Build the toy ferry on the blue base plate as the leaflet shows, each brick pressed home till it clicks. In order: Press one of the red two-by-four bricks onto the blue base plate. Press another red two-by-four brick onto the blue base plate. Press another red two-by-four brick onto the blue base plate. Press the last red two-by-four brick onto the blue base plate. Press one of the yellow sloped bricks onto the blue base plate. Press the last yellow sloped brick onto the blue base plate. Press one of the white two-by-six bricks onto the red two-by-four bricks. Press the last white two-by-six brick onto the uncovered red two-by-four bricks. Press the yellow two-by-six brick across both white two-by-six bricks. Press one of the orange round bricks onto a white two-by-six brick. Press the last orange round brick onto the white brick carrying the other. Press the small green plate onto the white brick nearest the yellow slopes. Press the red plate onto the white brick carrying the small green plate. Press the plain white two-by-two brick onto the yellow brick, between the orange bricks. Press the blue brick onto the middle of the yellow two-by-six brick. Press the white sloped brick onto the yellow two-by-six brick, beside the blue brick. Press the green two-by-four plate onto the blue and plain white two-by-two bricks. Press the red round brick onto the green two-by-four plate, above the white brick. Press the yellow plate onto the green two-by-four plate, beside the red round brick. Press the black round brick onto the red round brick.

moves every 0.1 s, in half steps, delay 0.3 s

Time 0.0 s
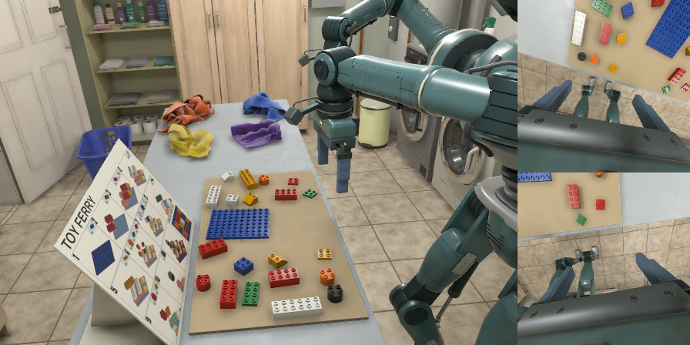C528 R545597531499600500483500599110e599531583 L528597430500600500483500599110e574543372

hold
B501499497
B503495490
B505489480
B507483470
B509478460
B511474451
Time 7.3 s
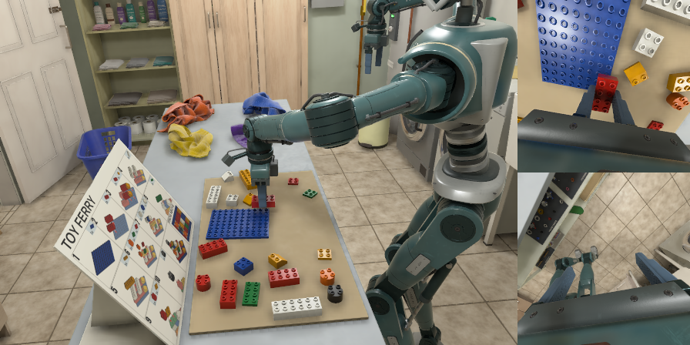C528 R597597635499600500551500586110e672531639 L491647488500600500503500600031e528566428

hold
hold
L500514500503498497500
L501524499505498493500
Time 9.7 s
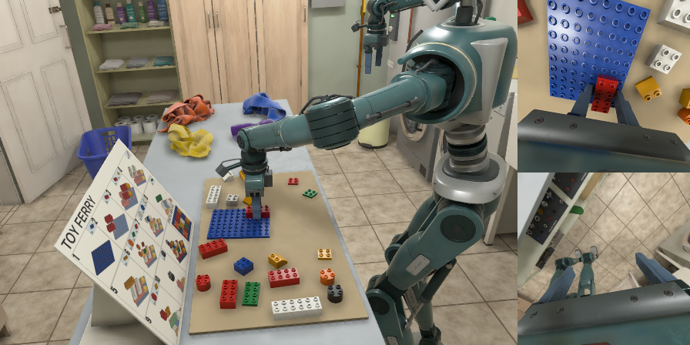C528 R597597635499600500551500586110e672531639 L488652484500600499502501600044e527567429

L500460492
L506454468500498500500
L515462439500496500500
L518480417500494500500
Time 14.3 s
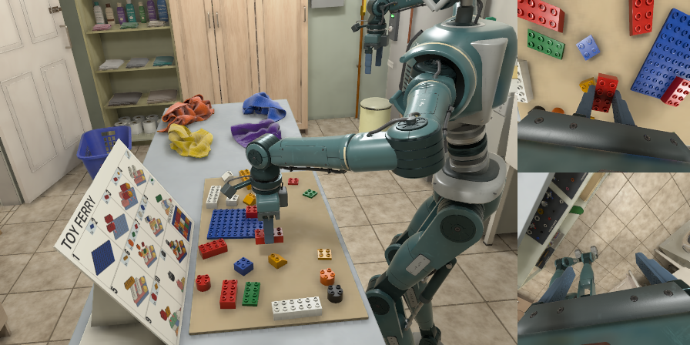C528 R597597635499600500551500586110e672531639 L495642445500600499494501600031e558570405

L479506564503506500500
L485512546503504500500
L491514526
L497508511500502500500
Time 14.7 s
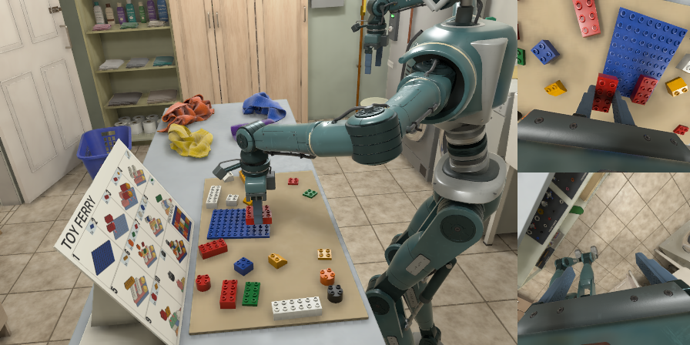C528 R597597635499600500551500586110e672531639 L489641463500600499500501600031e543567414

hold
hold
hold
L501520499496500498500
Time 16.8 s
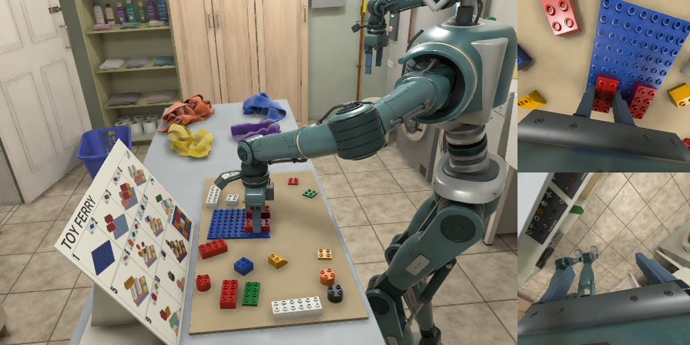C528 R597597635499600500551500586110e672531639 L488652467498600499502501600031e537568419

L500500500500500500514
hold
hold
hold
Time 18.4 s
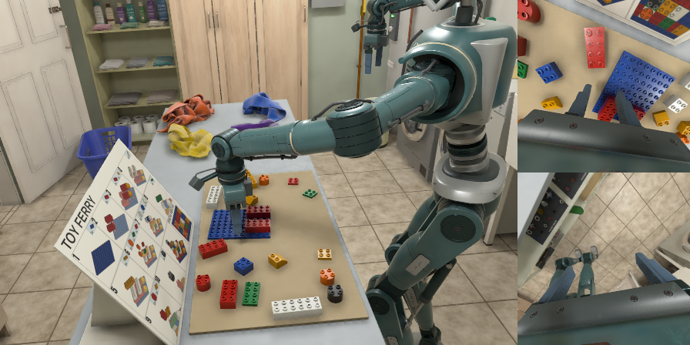C528 R597597635499600500551500586110e672531639 L474644457500600500478500597045e535567420

L471506480500484503500e483498517
L484502491500492503500e491498508
hold
hold
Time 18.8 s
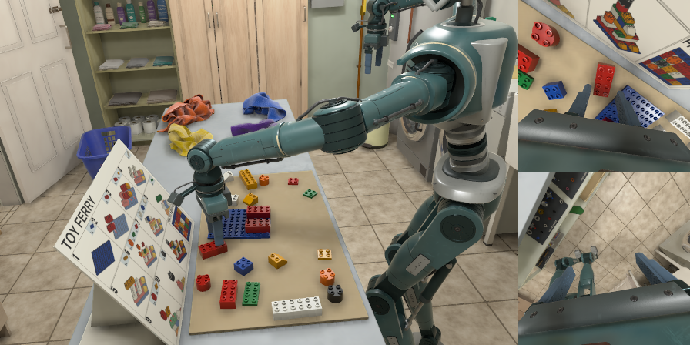C528 R597597635499600500551500586110e672531639 L464646449501600500459500591045e530567426

L500500500
L500502500
L501510499500502500500
L503520500
L503528500
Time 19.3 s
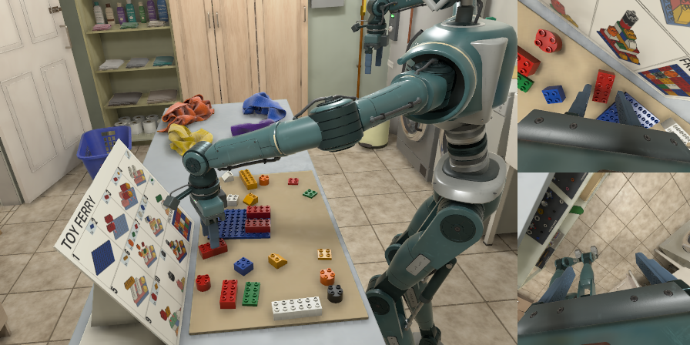C528 R597597635499600500551500586110e672531639 L462647448500600500456500590045e529567427

L501530501
L500522500
L500512500
L500506500
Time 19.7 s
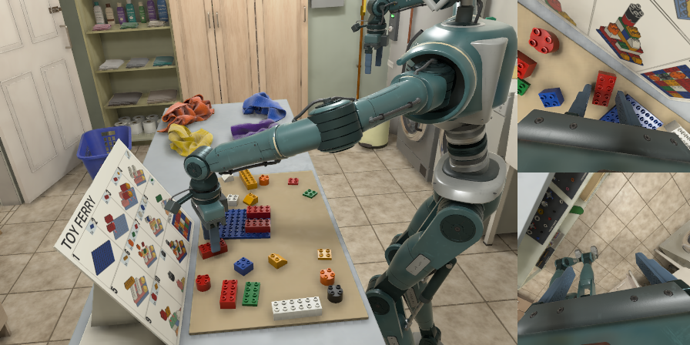C528 R597597635499600500551500586110e672531639 L462650448500600500456500590045e529568427

hold
hold
L500500500500500500476
hold
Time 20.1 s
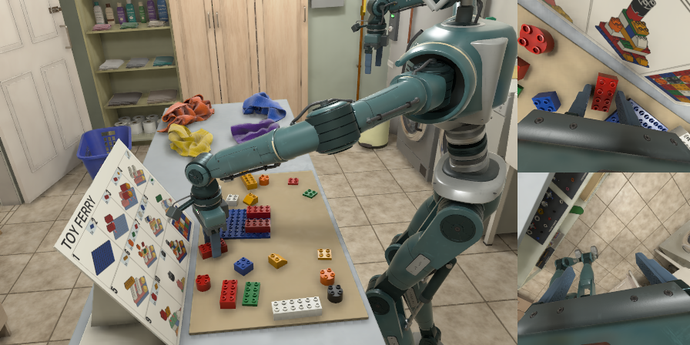C528 R597597635499600500551500586110e672531639 L462653448500600500456500590045e528569428

hold
hold
L500496500
L502478506500502500500
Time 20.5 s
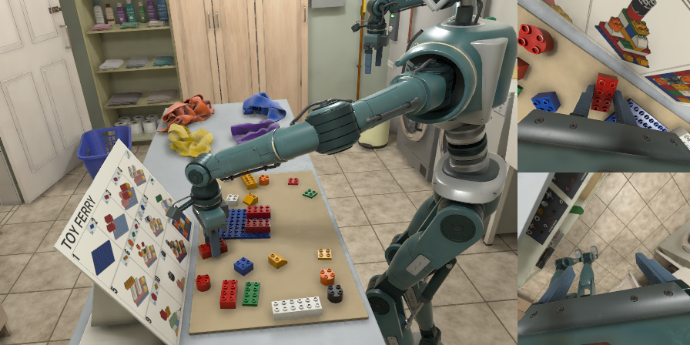C528 R597597635499600500551500586110e672531639 L462654448500600500456500590032e528569428

L506460519500506500500
L514458546500516500500
L523468574499528499500
L529482592499536499500
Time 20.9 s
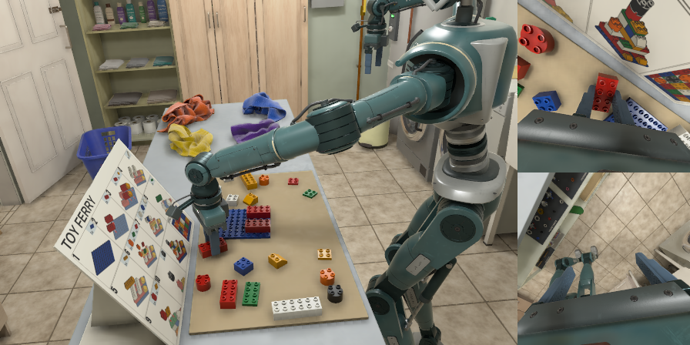C528 R597597635499600500551500586110e672531639 L462652448500600500457500590031e528568428

Re500502500 L531490598500538500500e483488520
L531494595500538500500
L528492588501534499500
L523496568501526499500
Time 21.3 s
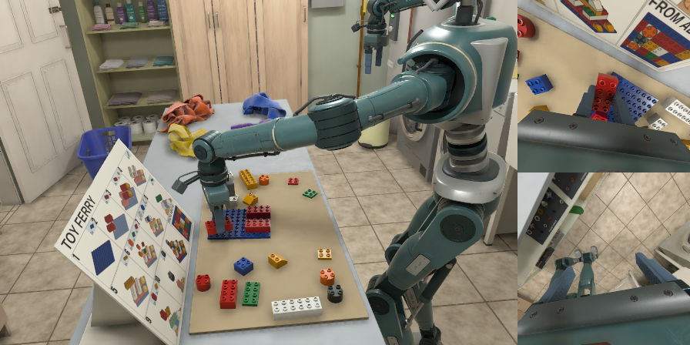C528 R597597635499600500551500586110e672531639 L466645462500600499474501596031e528566428

L516498548500518500500
L508498525500510500500
L502498509
hold
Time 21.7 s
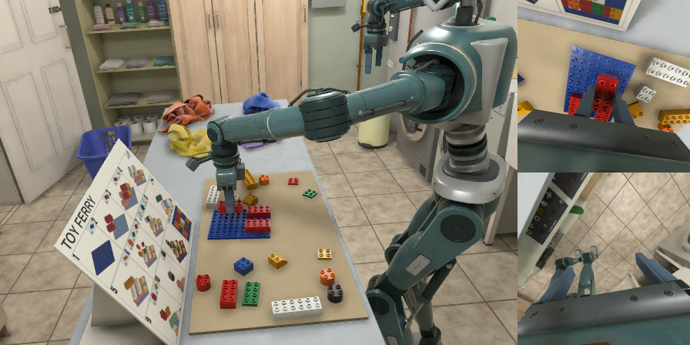C528 R597597635499600500551500586110e672531639 L472644480500600500498500600031e524565433

hold
hold
L500520500503500497500
L501538499506500495500
L503540500506500495500
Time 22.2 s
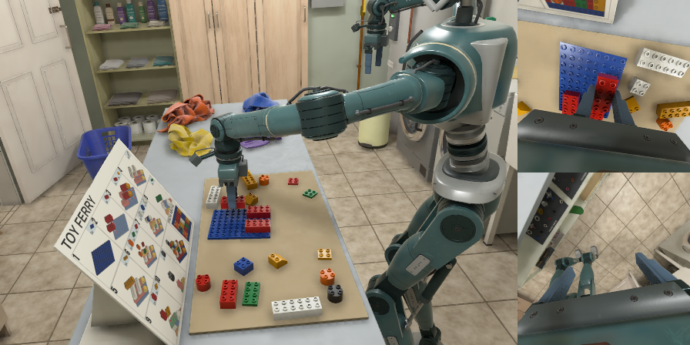C528 R597597635499600500551500586110e672531639 L473643483500600500502500600031e523565434

L501526501
L504514504
L505506506
L507504505496500504500
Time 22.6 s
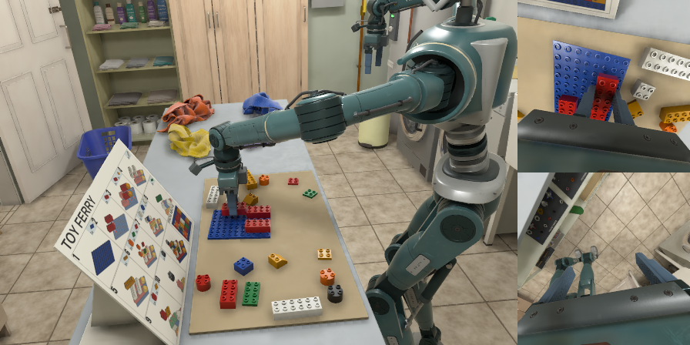C528 R597597635499600500551500586110e672531639 L473649483503600503502497600031e523567435

L504508502494500505500
L500518500496500504500
L499530499
L499532499
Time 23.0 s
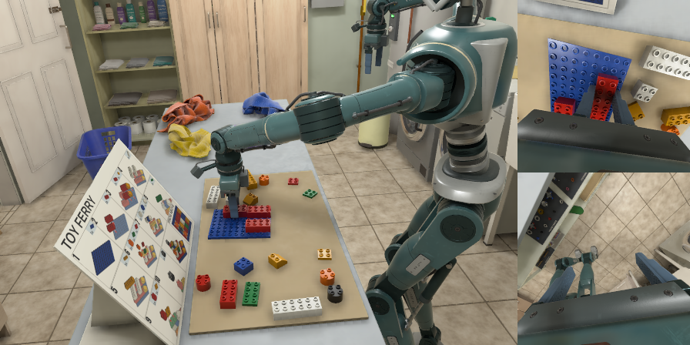C528 R597597635499600500551500586110e672531639 L473651484501600502502498600031e523567436

hold
L500514497
L500502497
L499500499
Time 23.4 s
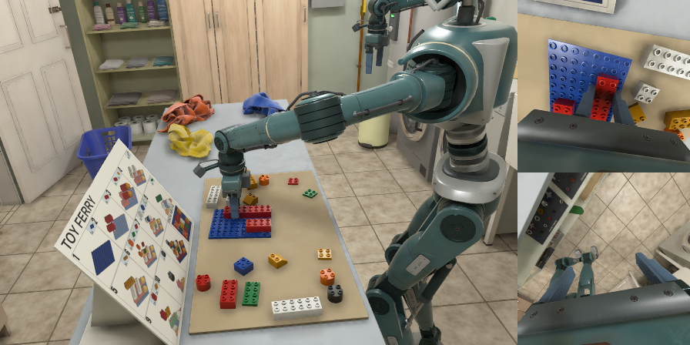C528 R598597635499600500551500586110e672531640 L474652484499600500502500600031e522567436

L500498500
hold
hold
hold
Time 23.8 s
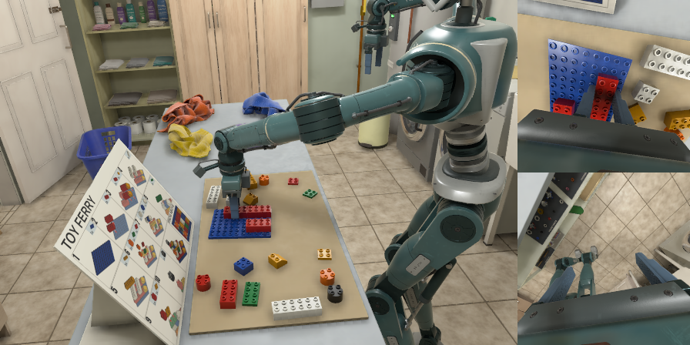C528 R597597635499600500551500586110e672532639 L473652484499600500502500600031e522567436

hold
hold
L500498497
hold
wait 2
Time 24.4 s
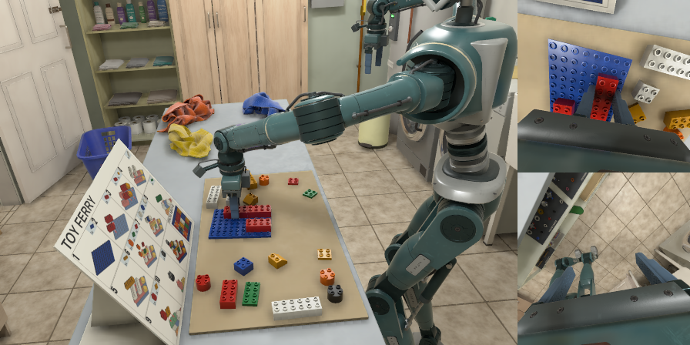C528 R597597635499600500551500586110e672531639 L474652484500600500502500600031e522567436

L500500500500500500514
hold
hold
hold
L499488499
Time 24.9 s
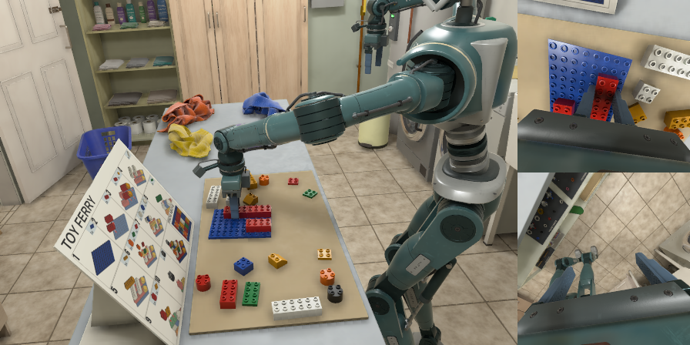C528 R597597635499600500551500586110e672531639 L474652484500600500502500600034e523567436

L499466496
L501454483500494500500
L501458465500480500500
L500472449500470500492
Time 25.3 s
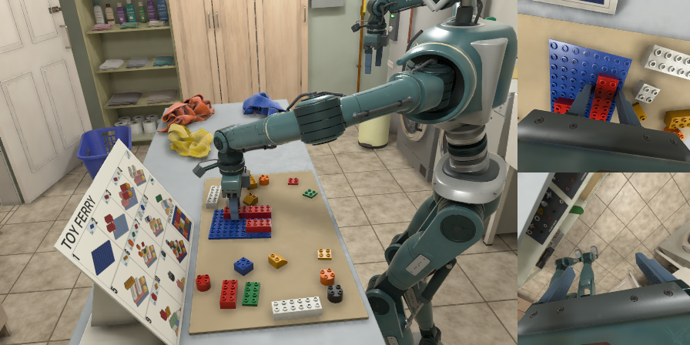C528 R597597635499600500551500586110e672531639 L474651484500600500502500600045e523567435

L499486442500464500500
L499498436499462499500
L499502436500460500500
L501504438500462500500
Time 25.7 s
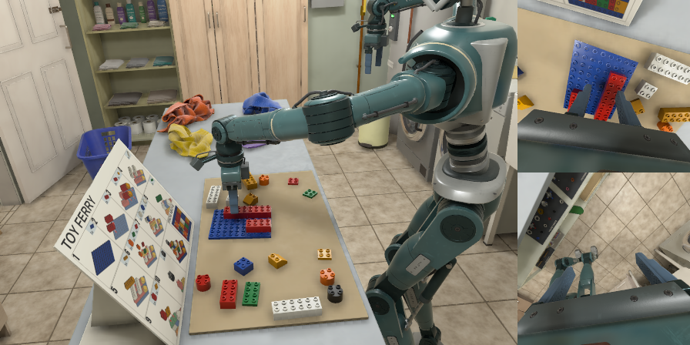C528 R597597635499600500551500586110e672531639 L474643479499600500493500600044e527565429

L501504438500462500500
L498504438500462500500
L498506438500462500500
L499506439500462500500
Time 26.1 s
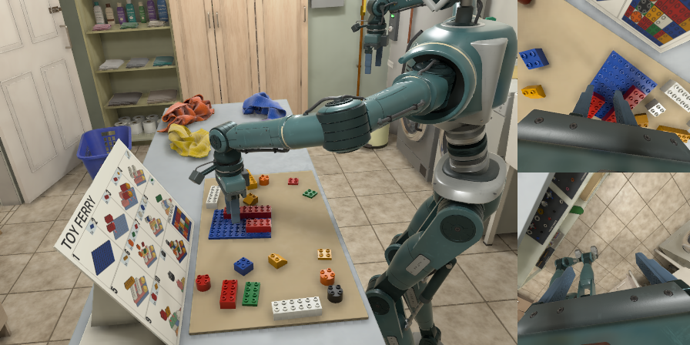C528 R597597635499600500551500586110e672531639 L474643464499600500462500593037e533566423

L501506438500460500500
L501504438500462500500
L499504436500462500500
L499504439500462500500
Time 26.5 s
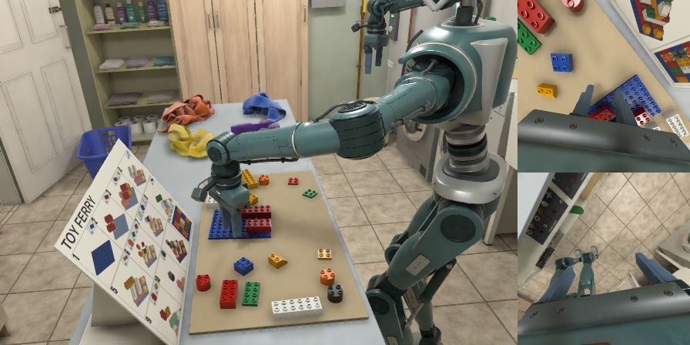C528 R597597635499600500551500586110e672531639 L474644450499600500438500579037e538567418

L499506439500462500500
L499506436500462500500
L499504436501462499500
L501504438500462500500
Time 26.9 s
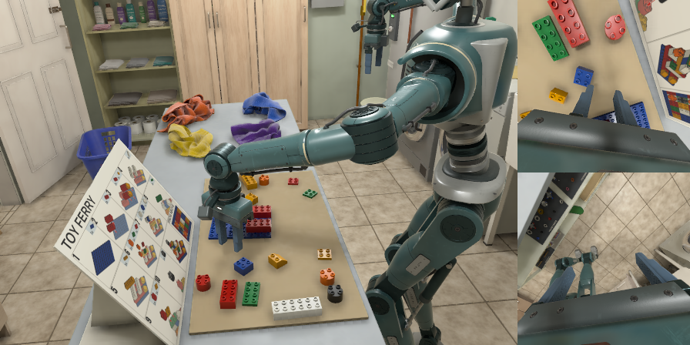C528 R597597635499600500551500586110e672531639 L474644437499600500419500558037e542568414

L499504439499462499500
L499504442499462499500
L499504442500464500500
L500504452500470500500
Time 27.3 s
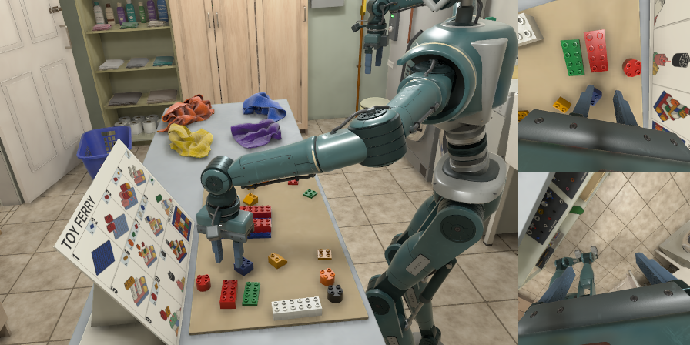C528 R597597635499600500551500586110e672531639 L474645424500600500406500533037e545568412

L499502463500478500500
L498502477500486500500
hold
L500500497
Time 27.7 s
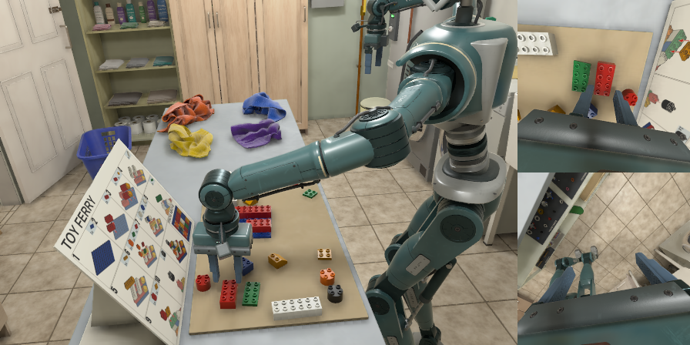C528 R597597635499600500551500586110e672531639 L475646412500600500400500508037e545568412

hold
hold
hold
hold
L501502501
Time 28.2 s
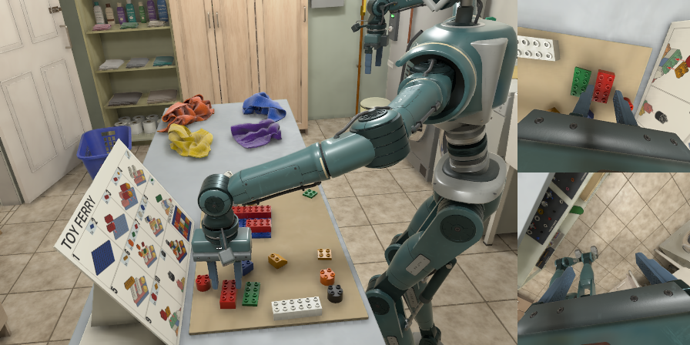C528 R597597635499600500551500586110e672531639 L475646409500600500400500502037e545568412

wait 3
L500510500
L503520500500502500500
L503528500
L503530500
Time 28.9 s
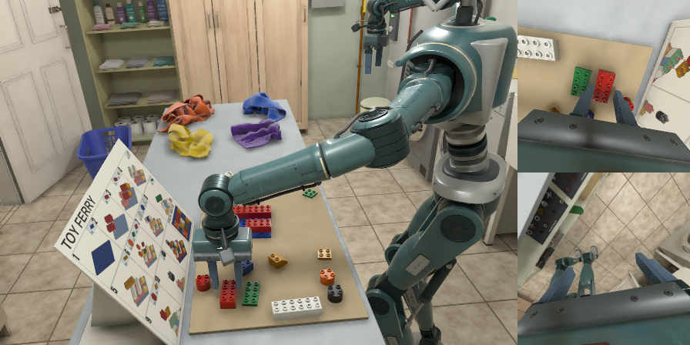C528 R597597635499600500551500586110e672531639 L475647409500600500400500502037e545568412

L500522500
L500514500
hold
hold
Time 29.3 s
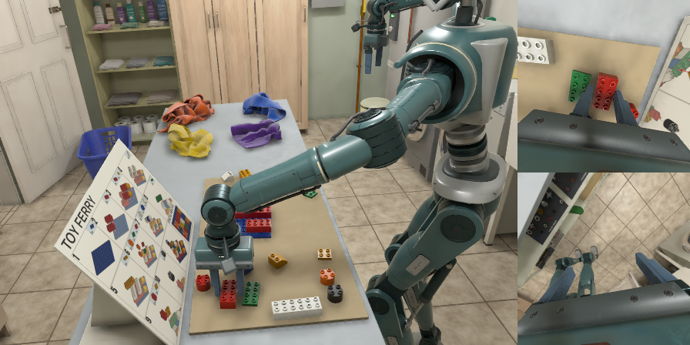C528 R597597635499600500551500586110e672531639 L475652409500600500400500503037e544569413

L500502500500500500484
hold
hold
hold
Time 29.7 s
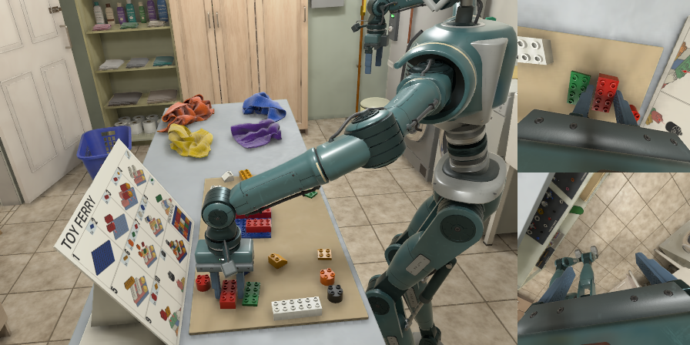C528 R597597635499600500551500586110e672531639 L475653409500600500400500503036e543569413

L500498500
L500478503
L498456507500502500500
L499452520500512500500
L499462535500526500500
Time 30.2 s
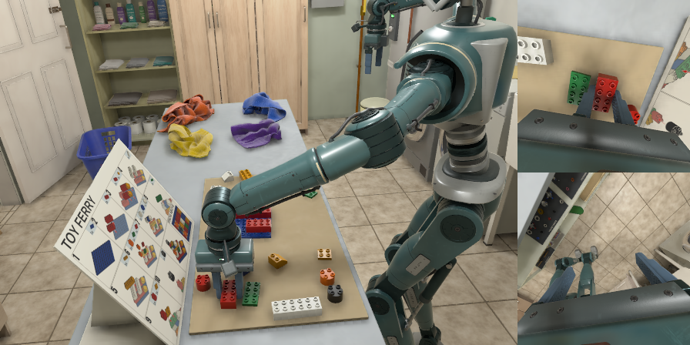C528 R597597635499600500551500586110e672531639 L475653409500600500400500503031e544569413

L499476544500534500500
L499484547500538500500
L499490549500538500500
L499494549500538500500
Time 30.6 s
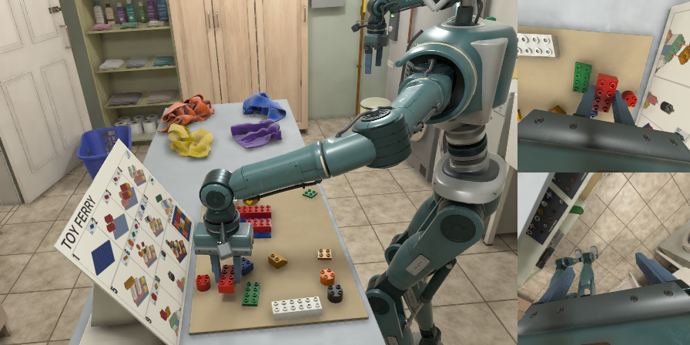C528 R597597635499600500551500586110e672531639 L475645413500600500401500512031e546568411

L499498549500540500500
L499498549500540500500
L499498549500538500500
L499498549500538500500
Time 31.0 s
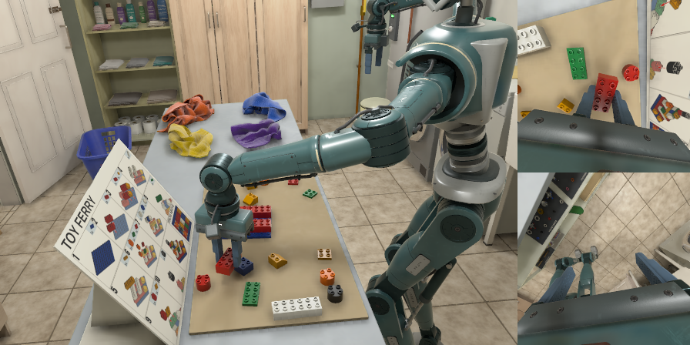C528 R597597635499600500551500586110e672531639 L475642423500600500408500538031e545568412

L499498549500538500500
L499498549500538500500
L499498549500538500500
L500498548501538501500
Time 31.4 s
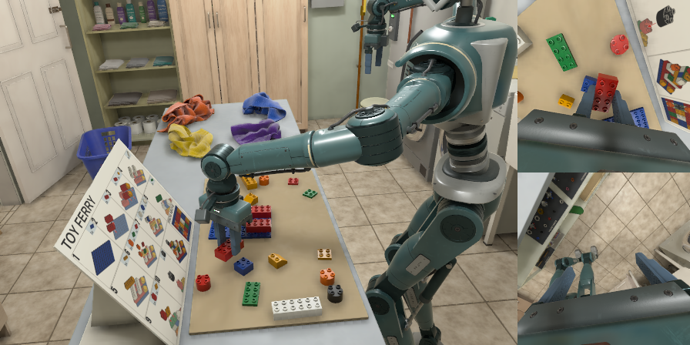C528 R597597635499600500551500586110e672531639 L474642433500600499420500560031e543568414

L500498551501540501500
L500498548500538500500
L499498549500538500500
L499498549500538500500
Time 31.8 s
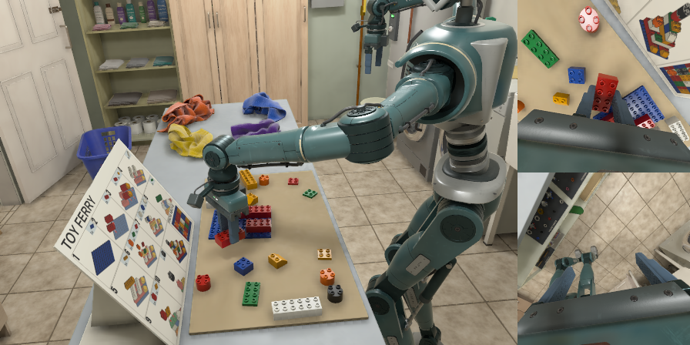C528 R597597635499600500551500586110e672531639 L474641444500600500443500582031e540568416

L499498549500538500500e478494520
L500500548500538500500e478494520
L499502547500536500500e478498520
L499508541500534500500e481500517
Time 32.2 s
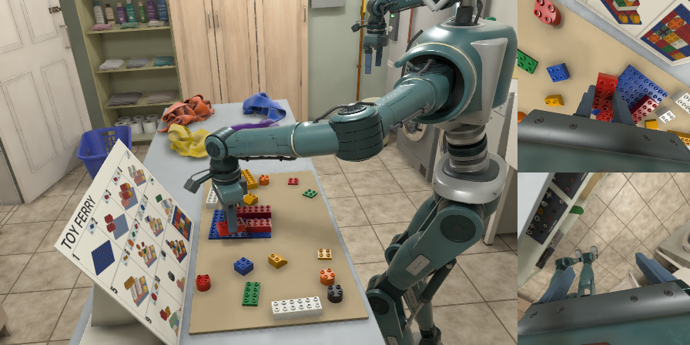C528 R597597635499600500551500586110e672531639 L473641455499600500469500595031e536568419

L498510534500524500500
L500514524500514500500
L501510513500508500500
hold
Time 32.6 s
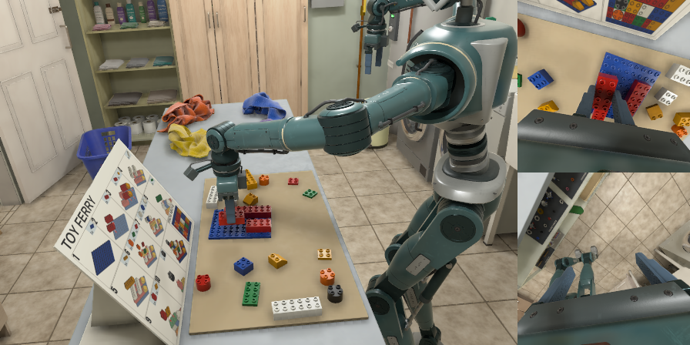C528 R597597635499600500551500586110e672531640 L473642465500600500495500600031e532567424

hold
L500500500
hold
hold
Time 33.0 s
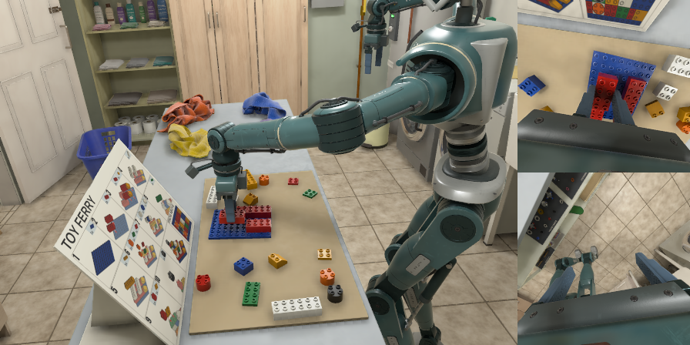C528 R597597635499600500551500586110e672531639 L473644468500600500503500600031e530567425

hold
L499498499
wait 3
L500516500496500496500
L501530501492498491500
L501534501493500493500
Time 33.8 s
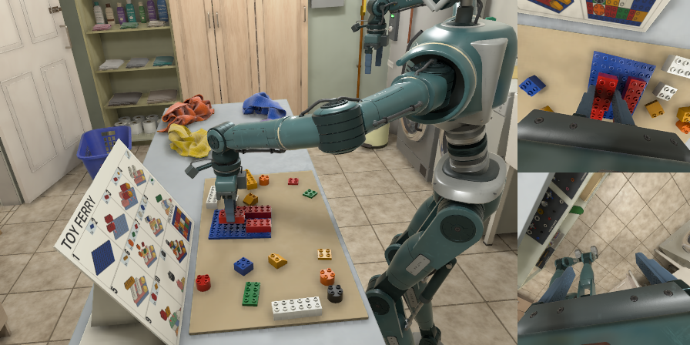C528 R597597635499600500551500586110e672531639 L473643468500600500503500600031e530567425

L501526499
L504514496
L506506495
L506504495503500503500
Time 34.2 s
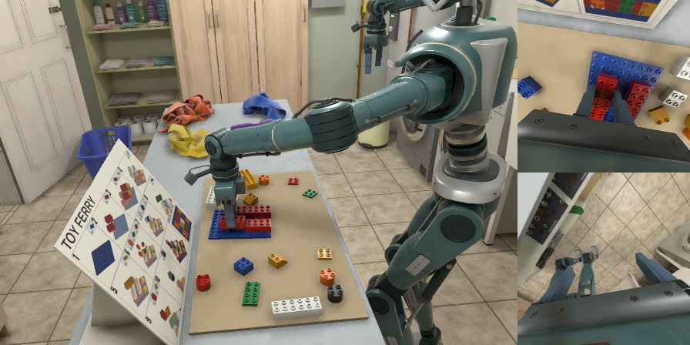C528 R597597635499600500551500586110e672531639 L473649468504600496502504600031e527569429

L503508497505498506500
L503518497
L501530499
L501534499
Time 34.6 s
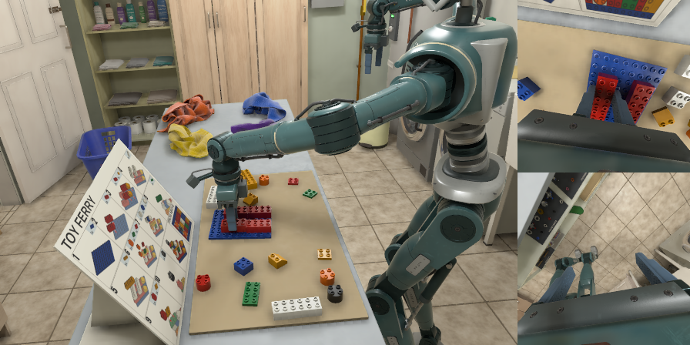C528 R597597635499600500551500586110e672531639 L473650467502600498502502600031e528569428

L501528499500500497500
L501514499
L501502499
L501500499
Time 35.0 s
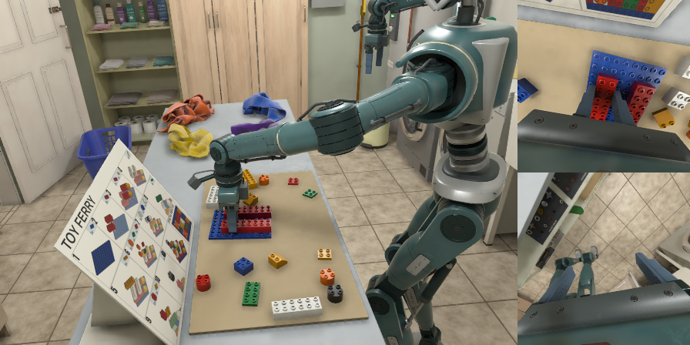C528 R598597635499600500551500586110e672531640 L473651467500600499502501600031e529569427

L501498499
hold
hold
L500500500500500500514
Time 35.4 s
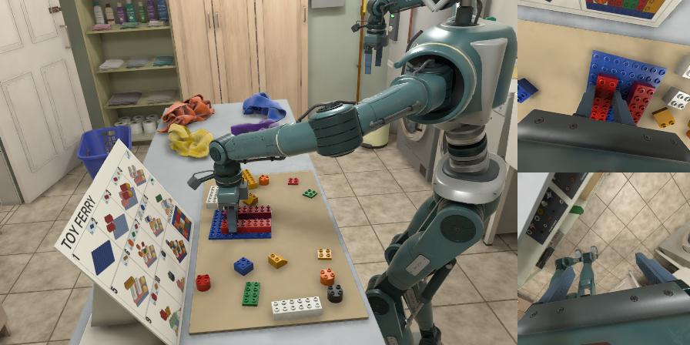C528 R597597635499600500551500586110e672532639 L473651467501600499502501600031e529569427

hold
L500500500
hold
L500496500
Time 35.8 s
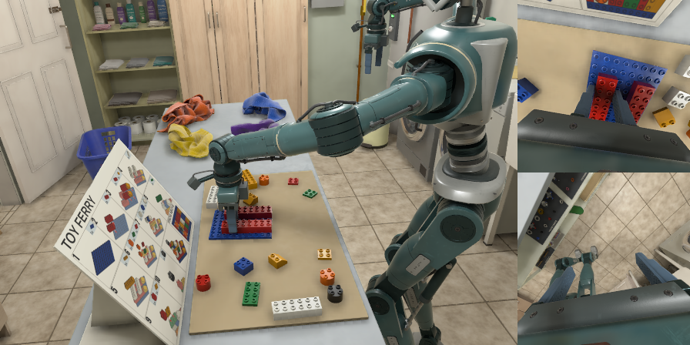C528 R597597635499600500551500586110e672531639 L474651467501600499502501600038e529569427

L500478503
L501458507500498500500
L506456522500488500500
L511466536500478500500
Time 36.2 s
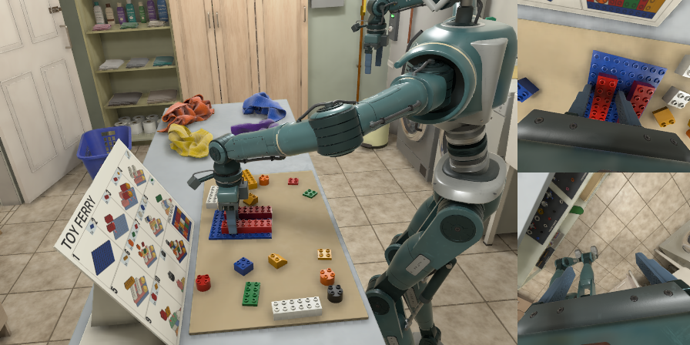C528 R597597635499600500551500586110e672531639 L474650467501600499502501600045e529569427

L513480547500470500500
L514490552500466500500
L517498555500464500500
L515504556500464500500e480494523
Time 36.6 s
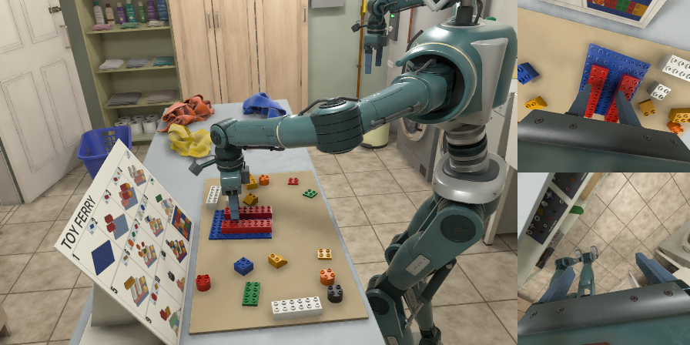C528 R597597635499600500551500586110e672531639 L475642473501600499491501600045e529568426

L514506555500464500500e480494526
L514504555501462501500e483496526
L515506553501462501500
L515508553500464500500
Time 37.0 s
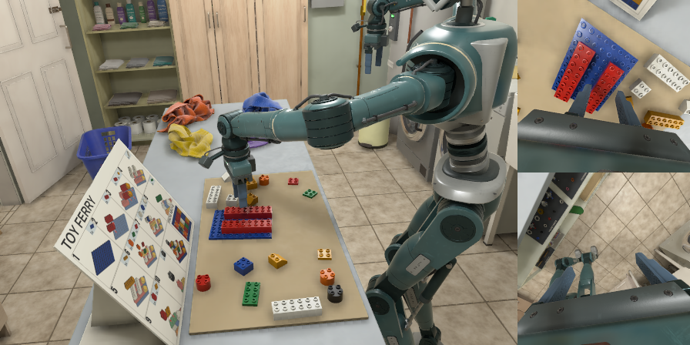C528 R597597635499600500551500586110e672531639 L478642484501600499466501594045e526567431

L514512549500466500500
L512512543500470500500
L508514533500478500500
L506516524500486500500
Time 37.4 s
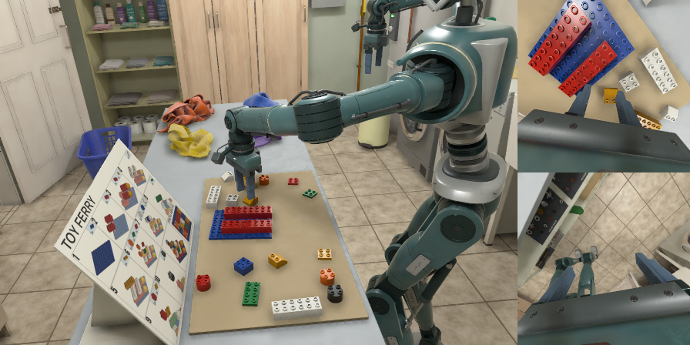C528 R597597635499600500551500586110e672531639 L481643496500600499442501581045e522567436

L504512513
L501506504501498501500
hold
hold
